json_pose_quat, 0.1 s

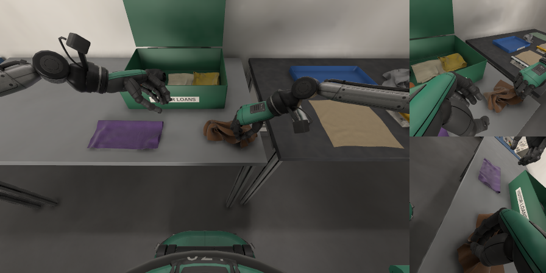R 445 -125 58, -1 3 -100, 16 99 3, 0, tips 16 44 122, 21 57 125, 4 55 124, -13 53 122, -27 55 109. L 468 119 182, -26 -66 -71, -93 37 0, 30, tips 15 -25 124, 21 -69 125, 4 -69 125, -13 -70 121, -28 -72 109. Base. Head 0 46. Camera 138 0 475, 59 0 -81, 0 -100 0
{"right": {"position": [0.445, -0.125, 0.058], "rotation": [0.004, -0.079, -0.997, -0.017], "gripper": 0.000, "thumb": [0.016, 0.044, 0.122], "index": [0.021, 0.057, 0.125], "middle": [0.004, 0.055, 0.124], "ring": [-0.013, 0.053, 0.122], "little": [-0.027, 0.055, 0.109]}, "left": {"position": [0.468, 0.119, 0.182], "rotation": [0.316, 0.520, -0.764, 0.216], "gripper": 0.030, "thumb": [0.015, -0.025, 0.124], "index": [0.021, -0.069, 0.125], "middle": [0.004, -0.069, 0.125], "ring": [-0.013, -0.070, 0.121], "little": [-0.028, -0.072, 0.109]}, "base": [0.000, 0.000, 0.000], "head": [0.001, 0.798]}

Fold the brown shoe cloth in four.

{"right": {"position": [0.446, -0.124, 0.063], "thumb": [0.016, 0.051, 0.120], "index": [0.020, 0.050, 0.123], "middle": [0.004, 0.054, 0.124], "ring": [-0.013, 0.052, 0.122], "little": [-0.028, 0.054, 0.109]}, "left": {"thumb": [0.015, -0.024, 0.124], "index": [0.021, -0.070, 0.125], "ring": [-0.013, -0.070, 0.122]}, "head": [0.001, 0.796]}
